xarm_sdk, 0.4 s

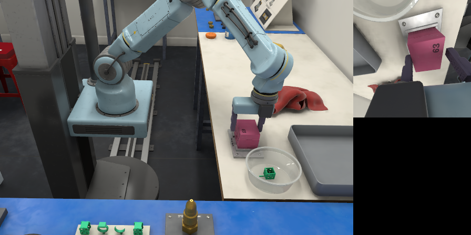R 522 -323 64, -1 -2 -100, -100 -1 1, 63. Camera 297 -1022 583, 0 82 -58, 100 2 2
arm.set_servo_cartesian([521.6, -322.5, 63.7, 179.4, -1.4, -89.3])
arm.set_gripper_position(746)

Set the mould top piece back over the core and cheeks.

arm.set_servo_cartesian([523.7, -322.4, 104.2, 179.4, -1.4, -89.3])
arm.set_gripper_position(850)
